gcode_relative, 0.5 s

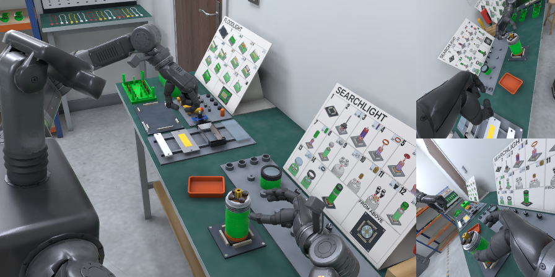R 493 -94 931, -39 87 -30, 91 41 0, 68, tips 15 6 125, 24 88 125, 6 88 125, -10 40 66, -22 39 60. L 487 269 1007, 0 0 -100, -60 80 0, 7, tips 18 -31 105, 18 -63 107, 6 -43 74, -10 -40 66, -21 -39 59. Base. Camera 33 -611 1533, 44 72 -53, 85 -52 0

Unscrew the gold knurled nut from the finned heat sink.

T1 G91 G1 X-23.0 Y41.9 Z-12.6 A1.1 B0.1 C0.3 S55.4
T1 M100 (thumb) -0.1 8.8 0.0
T1 M100 (index) 0.0 -8.9 0.1
T1 M100 (middle) 0.0 -8.5 0.0
T2 G91 G1 X-8.0 Y-114.3 Z0.3 A0.3 B-0.2 C-29.6 S11.0
